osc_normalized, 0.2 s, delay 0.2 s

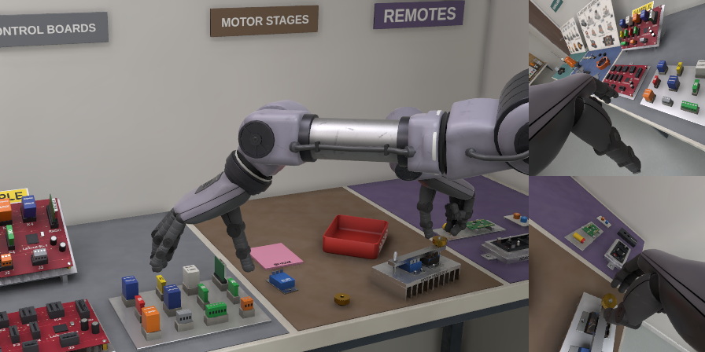R 281 -415 952, 0 0 -100, -81 -59 0, 35, tips 14 22 125, 23 72 125, 5 72 125, -11 40 66, -27 38 59. L 622 -17 1036, 0 0 -100, -100 0 0, 96, tips 15 12 123, 26 -105 124, 5 -106 125, -16 -106 122, -40 -102 103. Base. Camera 386 926 1483, 16 -94 -32, -99 -17 2

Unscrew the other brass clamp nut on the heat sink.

[0.001, 0.000, -0.020, 0.000, 0.000, 0.000, 0.59, -0.001, 0.014, 0.000, -0.005, -0.022, 0.000, 0.000, -0.020, 0.000, 0.000, 0.000, 0.000, 0.000, 0.000, 0.000, 0.000, 0.000, 0.000, 0.000, 0.000, 0.000, -1.00, 0.000, 0.000, 0.000, 0.000, 0.000, 0.000, 0.000, 0.000, 0.000, 0.000, 0.000, 0.000, 0.000, 0.000, 0.000, 0.000, 0.000, 0.000]
